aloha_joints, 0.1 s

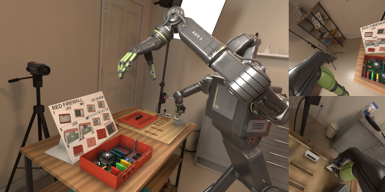R joints 88 130 -122 122 45 -87 139, 41 -591 51, 1 1 -100, -71 -71 -1, 2, tips 15 40 124, 24 57 125, 6 57 125, -10 40 60, -21 40 54. L joints 111 23 -69 72 71 -98 44, 577 120 479, 0 0 -100, -100 0 0, 96, tips 15 12 123, 21 -106 124, 4 -106 125, -13 -107 122, -28 -104 102. Torso joints 442. Base. Camera 708 723 568, -25 -93 -25, -97 23 11
[1.934, 0.404, -1.212, 1.249, 1.245, -1.714, 0.776, 1.00, 0.015, 0.012, 0.123, 0.021, -0.106, 0.124, 0.004, -0.106, 0.125, -0.013, -0.107, 0.122, -0.028, -0.104, 0.102, 1.532, 2.262, -2.136, 2.130, 0.793, -1.522, 2.434, 0.03, 0.015, 0.040, 0.124, 0.024, 0.057, 0.125, 0.006, 0.057, 0.125, -0.010, 0.040, 0.060, -0.021, 0.040, 0.054, 0.442, 0.000, 0.000, 0.000]

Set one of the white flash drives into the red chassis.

[1.934, 0.404, -1.212, 1.250, 1.245, -1.714, 0.776, 1.00, 0.015, 0.012, 0.123, 0.021, -0.106, 0.124, 0.004, -0.106, 0.125, -0.013, -0.107, 0.122, -0.028, -0.104, 0.102, 1.529, 2.286, -2.087, 2.153, 0.810, -1.554, 2.403, 0.00, 0.017, 0.058, 0.116, 0.021, 0.047, 0.121, 0.006, 0.048, 0.121, -0.010, 0.040, 0.057, -0.021, 0.040, 0.053, 0.442, 0.000, 0.000, 0.000]
